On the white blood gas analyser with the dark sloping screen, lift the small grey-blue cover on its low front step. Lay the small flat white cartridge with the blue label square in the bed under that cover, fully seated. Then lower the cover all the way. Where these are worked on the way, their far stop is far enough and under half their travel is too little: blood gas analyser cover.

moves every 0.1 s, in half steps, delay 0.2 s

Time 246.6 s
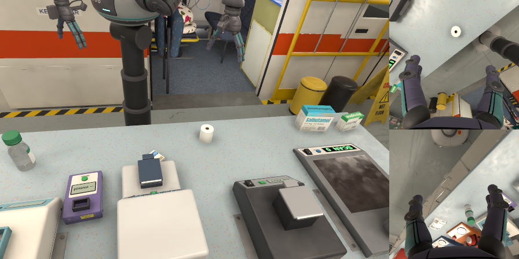C541 R414577426500600500584500446083t500450596i508549597m492549597e391506468 L525566403500600500416500554083t500550596i508451597m492451597e476503419

hold
Le508490512
Le521476529
Le531470540
Le535472542
Le536476541
L497500499t500499500i500501500m500501500e535480539
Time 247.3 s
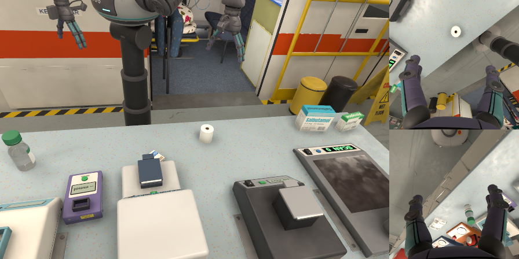C541 R414577426500600500584500446083t500450596i508549597m492549597e391506468 L525566403500600500416500554083t500550596i508451597m492451597e479499424

L477518487489494502500t500495500i500505500m500505500e514488524
L450540471476484504500t500492500i500508500m500508500
L431554461470478505500t500490500i500510500m500510500
L428556459467478505500t500490500i500510500m500510500
L430556460467478505500t500492500i500510500m500510500
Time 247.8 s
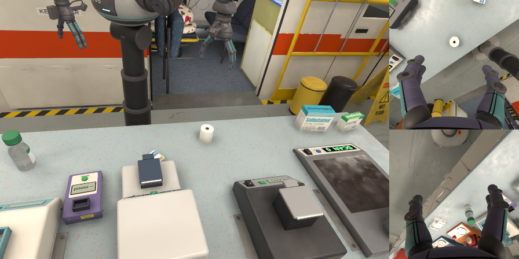C541 R414577426500600500584500446083t500450596i508549597m492549597e391506468 L518572399499599489412504547075t500544596i508457597m492457597e485495432

L435556459468478506500t500493500i500511500m500511500
L451542465476484504500t500494500i500511500m500511500
L470526479487490502500t500494500i500510500m500510500
L482518488493492500500t500494500i500505500m500505500
L484516487491494501500t500493500i500504500m500504500e528514489
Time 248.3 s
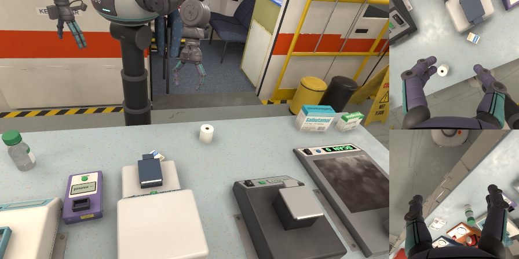C541 R414577426500600500584500446083t500450596i508549597m492549597e391506468 L502585388499593464405510529047t500532596i508473597m492473597e494497432

L483514485489494502500t500497500e521514488
L481514486488494503500t500486497i500515497m500515497e512512485
L482514488489494502500t500498500i500501500m500501500
L477522484489492502500t500499500i500498500m500498500
L459542474481486503500
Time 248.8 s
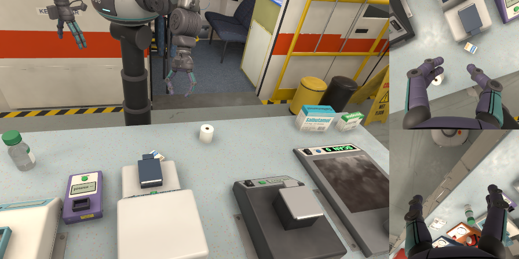C541 R414577426500600500584500446083t500450596i508549597m492549597e391506468 L497589385500590456403511523025t500520596i508484596m492484596e500500428

L443558468472482504500
L437564470470478505500
L439564476467478505500
L444564480467478505500
L451566480466476506500
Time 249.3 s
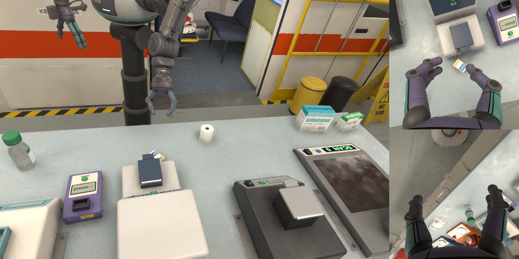C541 R414577426500600500584500446083t500450596i508549597m492549597e391506468 L484603378505579439401511506031t500522596i508479597m492479597e502514414

L456570481466476506500
L462578482468478506500
L470586487470480505500
L480582494473482506500
L491550501485490503500
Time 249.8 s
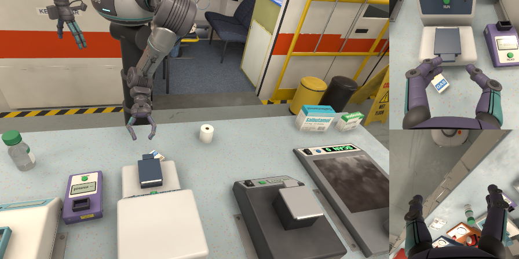C541 R414577426500600500584500446083t500450596i508549597m492549597e391506468 L473621372516558420402504483031t500522596i508479597m492479597e491543399

hold
L501500502500500500500
hold
L502506499
L506524491
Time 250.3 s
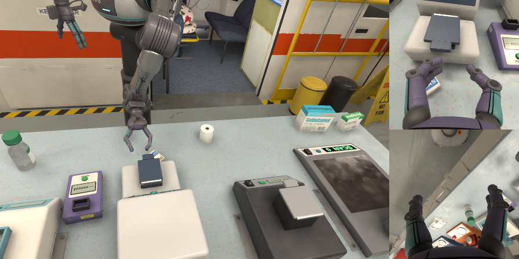C541 R414577426500600500584500446083t500450596i508549597m492549597e391506468 L471630371521550416403500476031t500522596i508479597m492479597e483557398

L511534481500498500500
L512524471
L511506469
L507492481
L501484494
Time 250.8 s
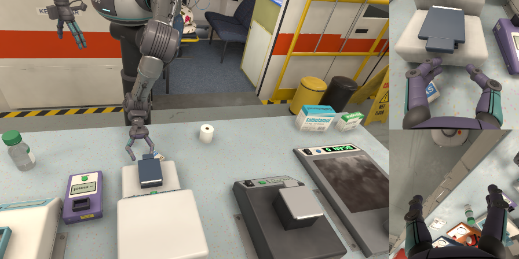C541 R414577426500600500584500446083t500450596i508549597m492549597e391506468 L473635367521550416403500475031t500522596i508479597m492479597e482561399

L500482500
L501476497
L501458494
L502444489497500499500
L506440480
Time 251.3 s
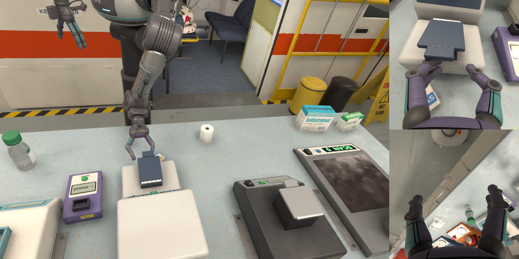C541 R414577426500600500584500446083t500450596i508549597m492549597e391506468 L474630365521550416403500475032t500522596i508479597m492479597e484558398

L507442471
L510448465497500499500
L512454456
L513462451497500499500
L513472451
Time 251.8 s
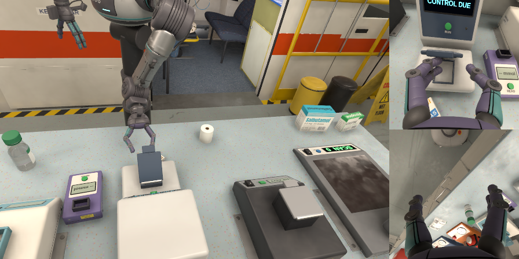C541 R414577426500600500584500446083t500450596i508549597m492549597e391506468 L475616357521548415403500475032t500522596i508479597m492479597e490546399

L509484463
L506492480499500498500
L502496492
hold
hold
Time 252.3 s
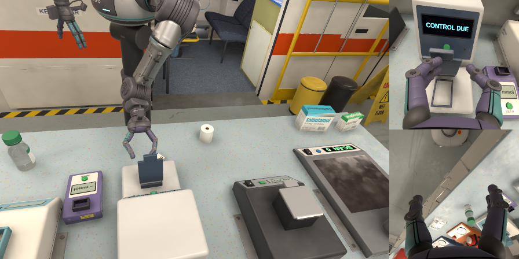C541 R414577426500600500584500446083t500450596i508549597m492549597e391506468 L478610348522547415403500475032t500522596i508479597m492479597e492542399

L501510531507488500500t500502500i500497500m500497500
L504520560513476501500t500506500i500493500m500494500
L503526570516470499500i500494500
L501528567516470499500i500497500
L500536562516470499500
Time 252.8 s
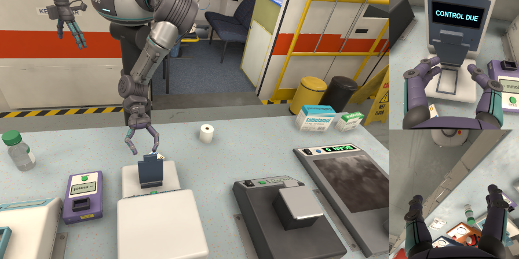C541 R414577426500600500584500446083t500450596i508549597m492549597e391506468 L478613356531552420406502465039t500525596i508475597m492476597e492542399

L500540558516470499500
L497544554517470501500
L497548550517470501500
L496556545516470499500
L496556538514472500500
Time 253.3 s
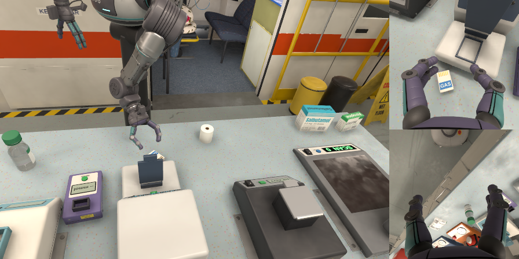C541 R414577426500600500584500446083t500450596i508549597m492549597e391506468 L479624372551562441420510441043t500528596i508473597m492473597e485548398

L497536524510482501500
hold
hold
hold
hold
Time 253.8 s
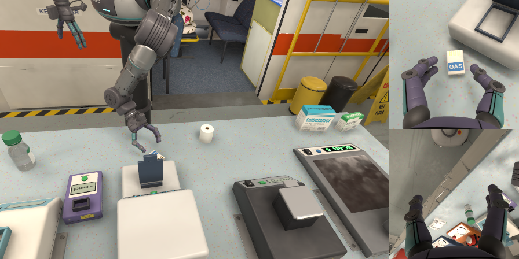C541 R414577426500600500584500446083t500450596i508549597m492549597e391506468 L478633379560567455430515430043t500528596i508473597m492473597e480556398

L511522491
L519542485
L516540487
L507526493
hold
L500502500
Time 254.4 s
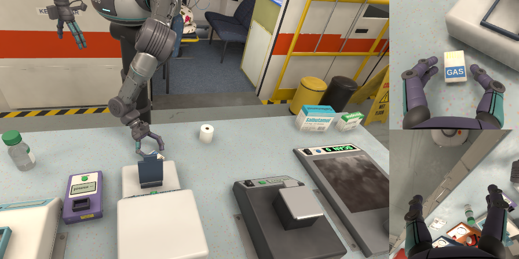C541 R414577426500600500584500446083t500450596i508549597m492549597e391506468 L481640376560567455430515430043t500528596i508473597m492473597e480561399

hold
Lt500496500i500503500m500503500
Lt500493500i500507500m500507500
Lt500493500i500507500m500507500
Lt500495500
Lt500495500i500505500m500505500
Lt500496499i500503499m500503499
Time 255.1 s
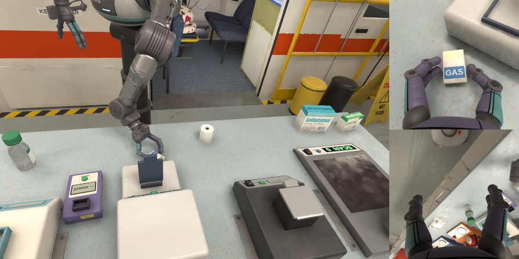C541 R414577426500600500584500446083t500450596i508549597m492549597e391506468 L481641376559567455430515430032t500522596i508478597m492478597e479562399

Lt500493498i500505499m500506499
Lt500492498i500505499m500507499
Lt500492498i500505499m500509498
Lm500510498
Lt500493498m500512497
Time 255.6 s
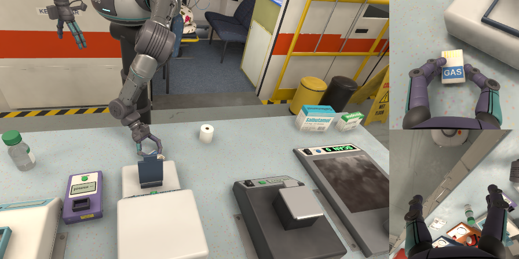C541 R414577426500600500584500446083t500450596i508549597m492549597e391506468 L481641376559567455430515430024t500518596i508485596m492479597e479562399

Li500502500
hold
L501482497500508500500
L501450494500522500500
L499436491500532500500
L498442487500536500500
L498456482500536500500
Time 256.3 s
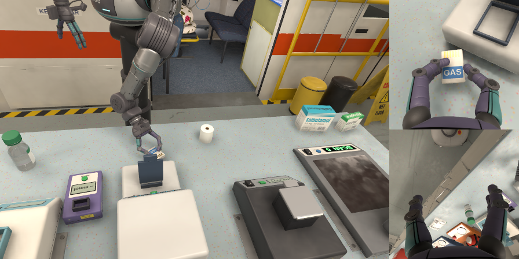C541 R414577426500600500584500446083t500450596i508549597m492549597e391506468 L481634375555567449423515438022t500518596i508489595m492479597e482558398

L496470479500536500500
L496480476499536498500
L495488474499536498500
L496492472500536500500
L496498472500536500500
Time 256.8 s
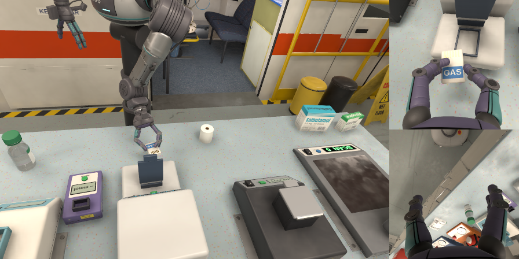C541 R414577426500600500584500446083t500450596i508549597m492549597e391506468 L480625369535567434407516466022t500518596i508489595m492479597e489547398

L497500478500528500500
L498500489500514500500
hold
hold
hold
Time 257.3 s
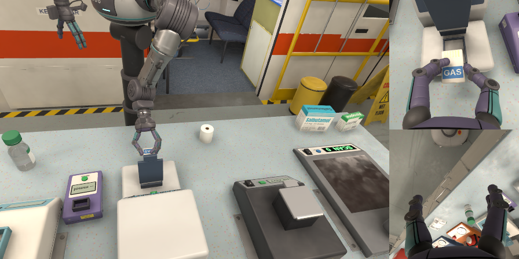C541 R414577426500600500584500446083t500450596i508549597m492549597e391506468 L479625364519567428402516488022t500518596i508489595m492479597e492545399

L505506471498498501500
L510514446499498503500
L509518451
L506518472
L502518489
L501516497500498500500t500495499m500509498
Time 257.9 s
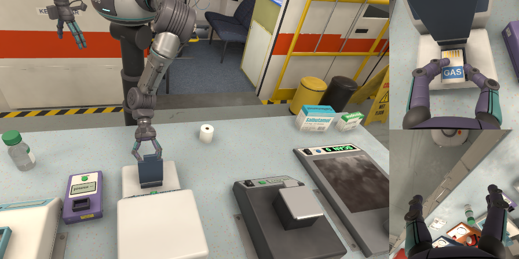C541 R414577426500600500584500446083t500450596i508549597m492549597e391506468 L480628356519567428402515487022t500518596i508489595m492479597e491548399

Lt500498500m500503500
L500502500t500501500m500499500
Li500499500
Lt500501500i500498500m500499500
Lt500501500m500499500
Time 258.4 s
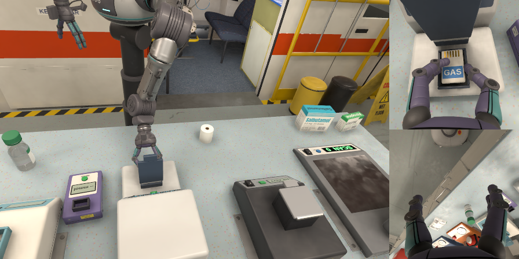C541 R414577426500600500584500446083t500450596i508549597m492549597e391506468 L480631354520567428402514486024t500519596i508489595m492478597e489551398

Lt500503500i500496500m500497500
Lt500506500i500490501m500494500
Lt500507500i500488501
Li500490501
Lm500500499
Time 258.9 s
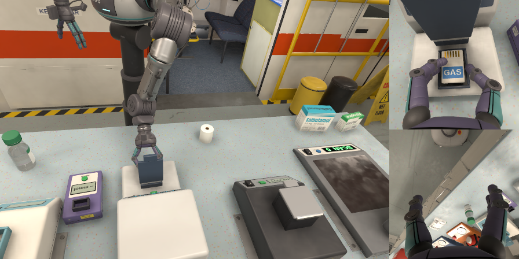C541 R414577426500600500584500446083t500450596i508549597m492549597e391506468 L480631354520567428402514487031t500522596i508484596m492475597e489551398

Li500496500
Li500498500m500501500
hold
hold
L498474504498504497500
L494446506496508491500
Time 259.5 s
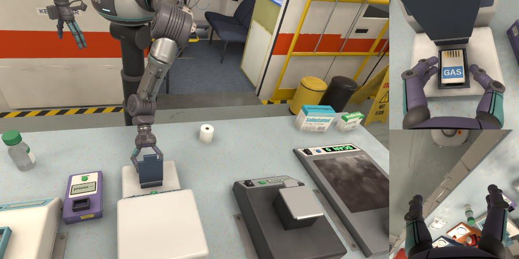C541 R414577426500600500584500446083t500450596i508549597m492549597e391506468 L480631354520567428402514487042t500527596i508474597m492473597e489551398

L489426498495512484500
L484418487491516479500
L481416474490518478500
L484422465490516478500
L496446454495510484500
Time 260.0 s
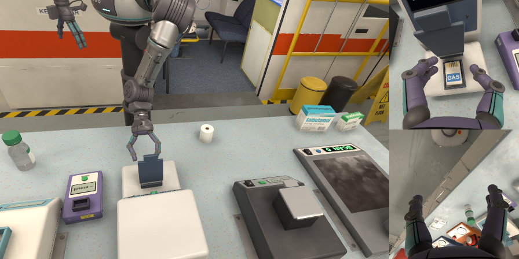C541 R414577426500600500584500446083t500450596i508549597m492549597e391506468 L478617354520562424403524494042t500527596i508474597m492473597e490540399

L505474449497506492500
L507502460
L504518481
L499516506
L494510528
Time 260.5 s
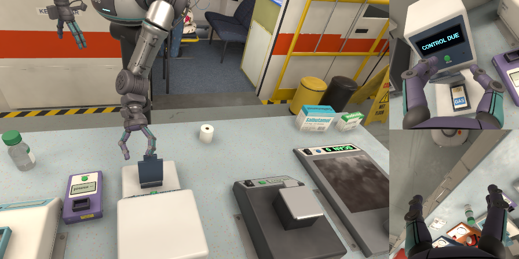C541 R414577426500600500584500446083t500450596i508549597m492549597e391506468 L477606342520556420406535501042t500527596i508474597m492473597e487535400

L489510545499498503500
L487516554498496504500
L486524555498494508500
L486532552498492511500
L488540544497492514500
